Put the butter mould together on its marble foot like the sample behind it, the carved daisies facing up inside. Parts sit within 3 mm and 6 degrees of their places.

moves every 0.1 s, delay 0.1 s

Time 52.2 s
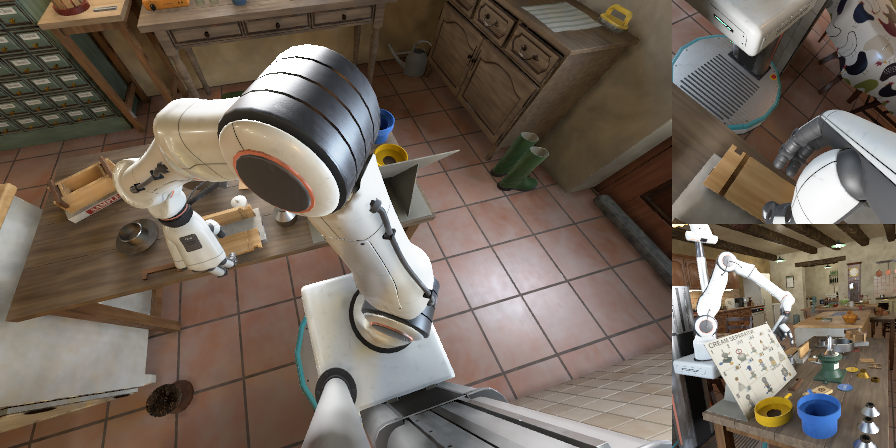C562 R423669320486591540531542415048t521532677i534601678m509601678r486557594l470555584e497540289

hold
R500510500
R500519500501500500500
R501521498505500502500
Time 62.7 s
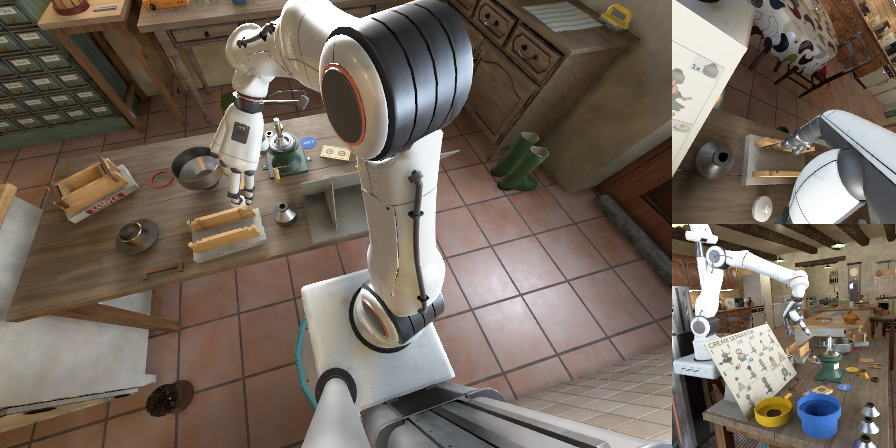C562 R451642369480595524460514410136t521485675i534647677m509649678r486557594l470555584e518537301

R537499537498528504500
R536500539498529503500
R536499541498529503500
R536499542498529503500
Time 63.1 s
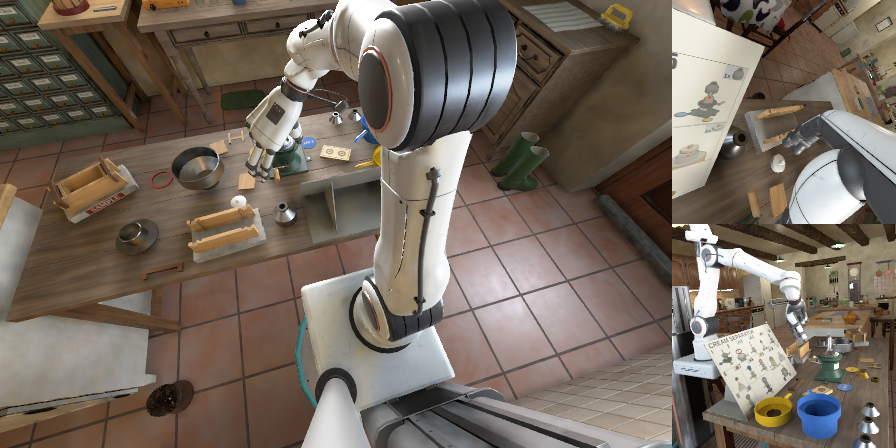C562 R465642384485595526428507431136t521485675i534649677m509649678r486557594l470555584e524537303

R535499543498528502500
R536499544497529502500
R536504544495528502500
R535513543493527501500
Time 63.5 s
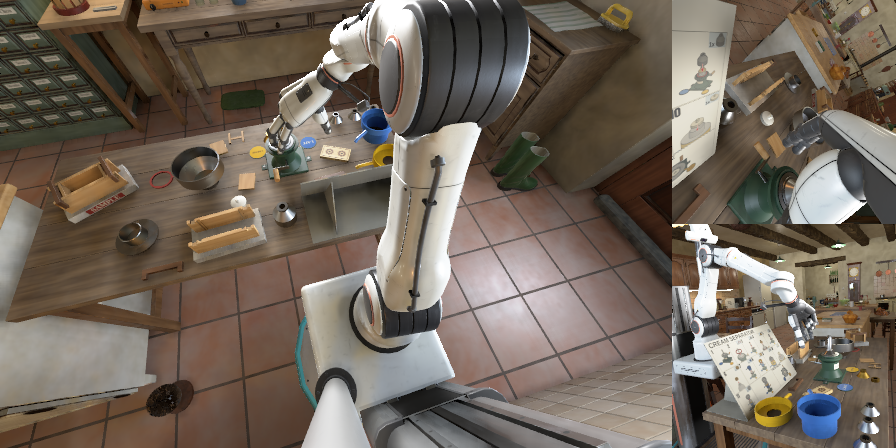C562 R484643406493597524404499474136t521485675i534649677m509649678r486557594l470555584e528539310

R532526540492524500500
R528537536491521499500
R523544530490518499500
R520550527490516499500
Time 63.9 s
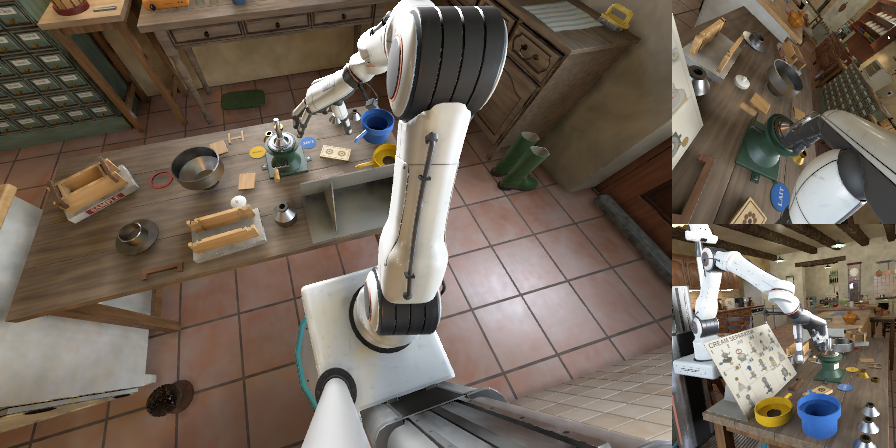C562 R495655420498599511400498504136t521485675i534649677m509649678r486557594l470555584e532549326

R515546521493512499500
R510535513496507500500
R505520506498504500500
R501508502
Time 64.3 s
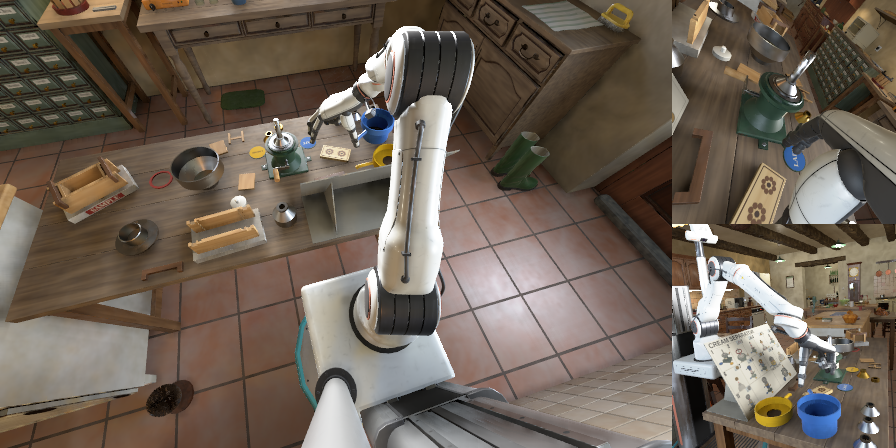C562 R502673427499600499402499520136t521485675i534649677m509649678r486557594l470555584e534558337

hold
hold
hold
hold
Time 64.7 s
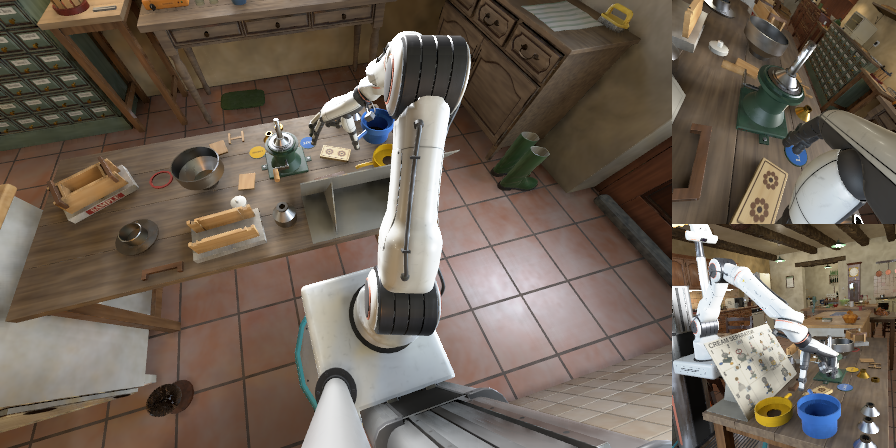C562 R502674428499600499402500521136t521485675i534649677m509649678r486557594l470555584e534558337

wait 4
R500499499
hold
Ri497500500m499488500
Ri493500500m498457491
Ri490500500m499426462
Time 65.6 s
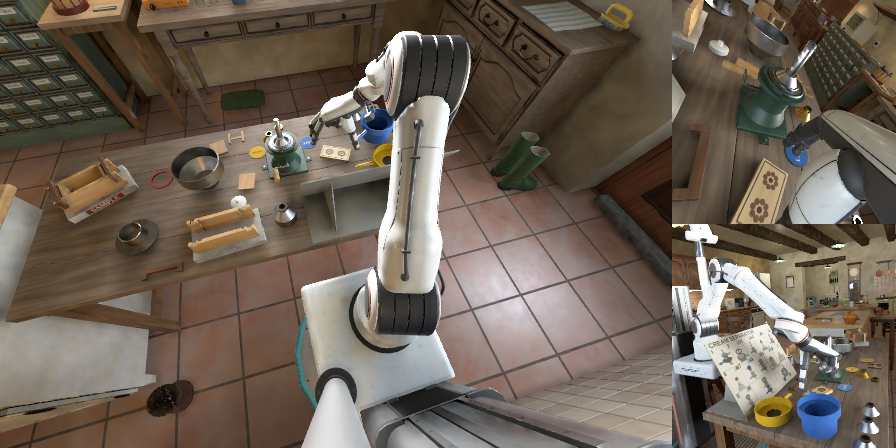C562 R502674428500600500402500521133t521485675i530649677m508629676r486557594l470555584e534558337

Ri491499500m501433441
Ri497499500m498464446
R500499499i497504499m501488473
Ri498501499m501498488
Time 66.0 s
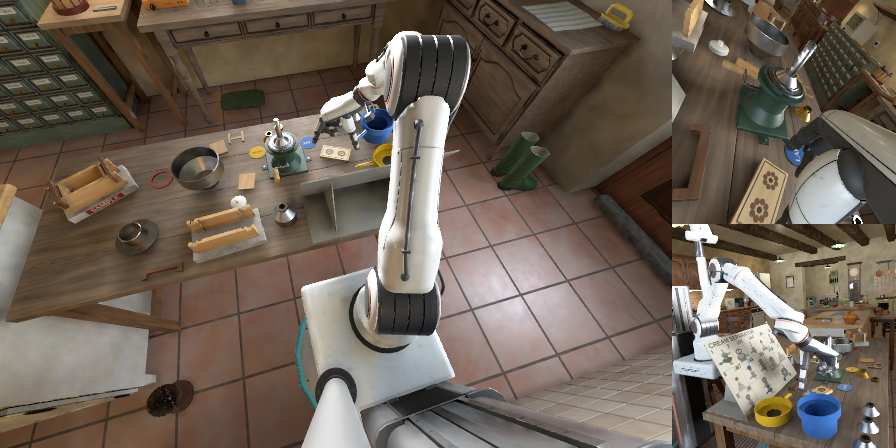C562 R502674428500600500402500521100t521485675i524648677m508562613r486557594l470555584e534558337

Rm501499493
R500500498t500507501i498498500
R501501496500499500500t500509501i499497500
R501503494501499500500t500508501
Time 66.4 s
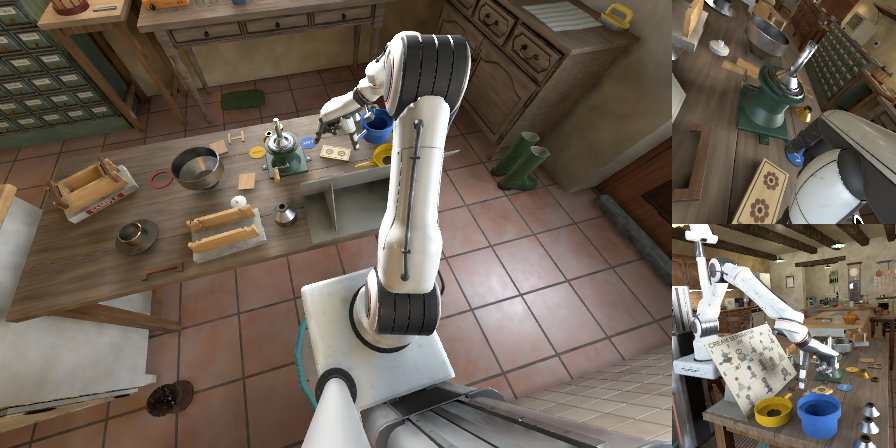C562 R502674427500600500402500520088t521491676i521638679m509562606r486557594l470555584e534558337

R501504495t500506500i500500499
R501504497i500503498
R501504500t500502500i500504498
R500504500i500505498
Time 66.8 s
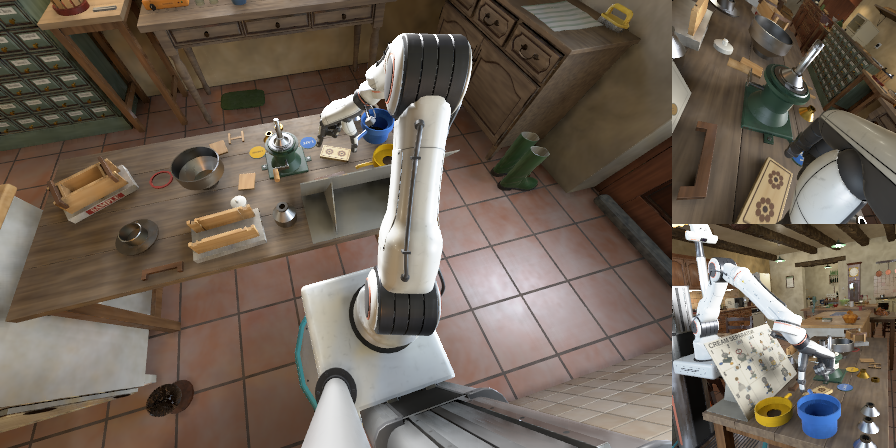C562 R502677426500600500402499520079t521497676i521632681m509561606r486557594l470555584e534558337

R500504499i500506497
R500503499
R500503499t500501500i500506498
R500505499t500506501i500499501m500500498r500500499l500500499
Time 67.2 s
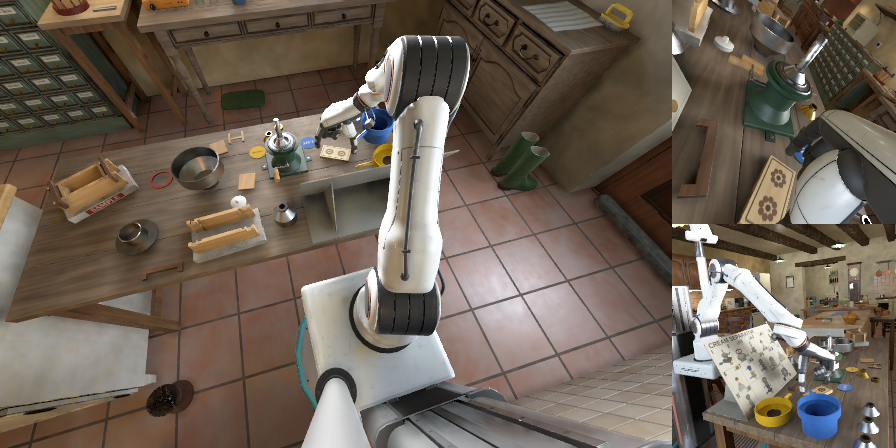C562 R502679426500600500402499520082t521497677i521639678m509561606r486557594l470555584e534559337

R500510499t500499500i500497500m500501500r500501500l500500501
R500513499t500498500l500500501
R500512499m500500501
R500509499
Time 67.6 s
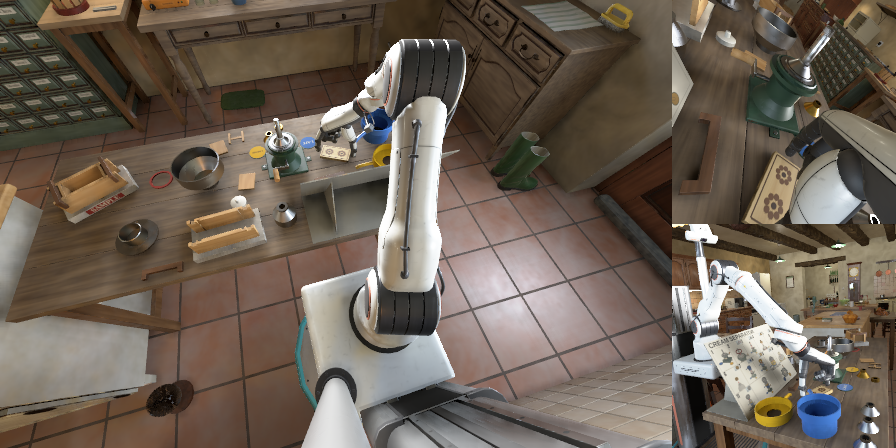C562 R502684426500600500402500520081t521497677i521636678m509562606r486558594l470555585e534561339

R501507499r500499500
R501506499
R500505499
hold
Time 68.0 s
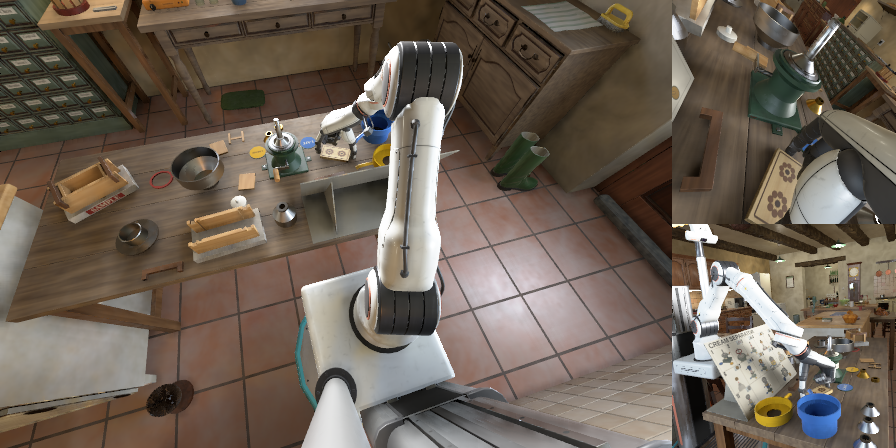C562 R502685426500600500402500520081t522497677i521635678m509562606r486557594l470555585e534562340

hold
Rt499503500i500497500
Rt499508500i500491500
Rt499512500i500487500
Rt499514500i500486500
Rt500509501i501497501
Ri501493501m500500499r500500499l501500498
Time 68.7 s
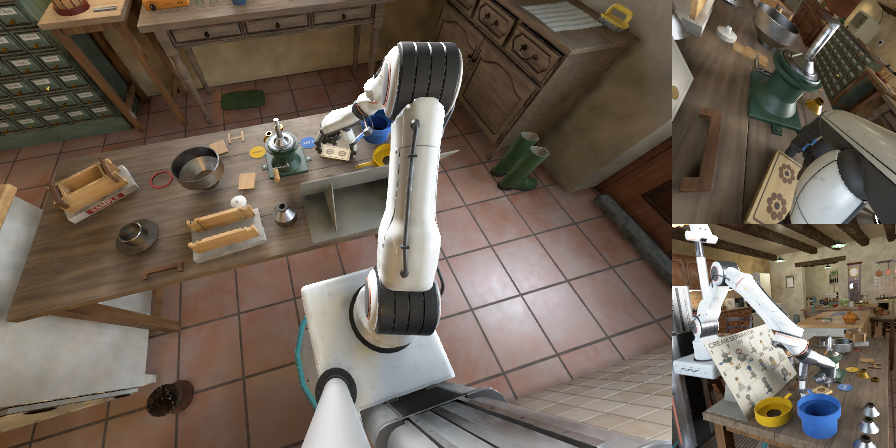C562 R502685427500600501402500520075t521499676i521630677m509562606r486557594l470555585e534562340

Rt500513502i501486502m500499495r500500496l501500496
Rt500518501i501481501r500500496
Ri501482501m500500495r500500496l501501496
Rm500500495r500500496l501501496
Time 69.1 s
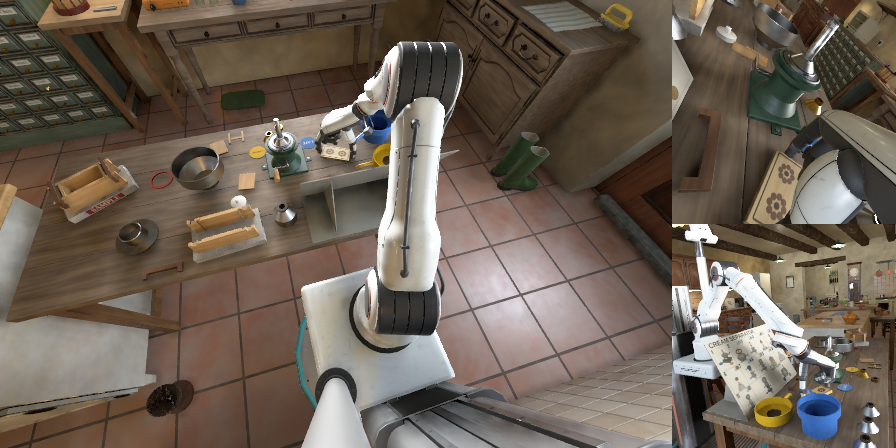C562 R502685427500600501402500520074t521500676i521629678m509561601r486557590l470556581e534562340

Rr500500496
Rm500500496r500501496l500501497
Rm500500496r500501496l500501497
Rm500500496r499501496l500501497
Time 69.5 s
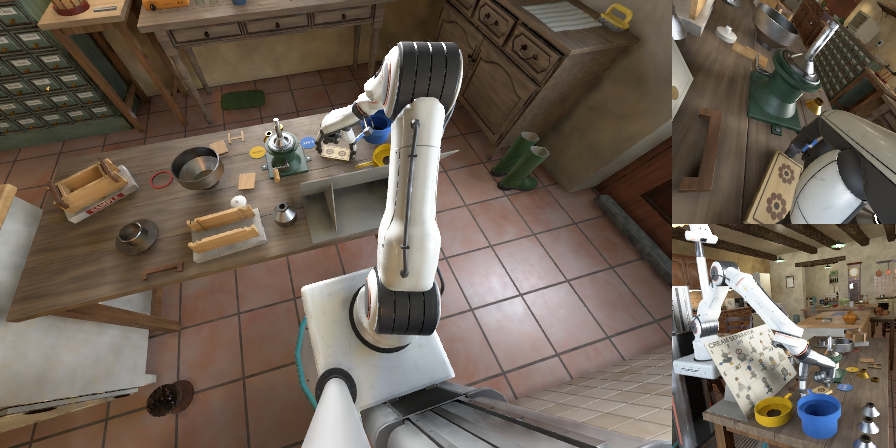C562 R502685427500600501402500520074t521500676i521629678m509561595r487557585l470557577e534562340

Rm500501496r499501497l500501497
R501505498
R501502498m500502498r500502498l500501498
R498499499
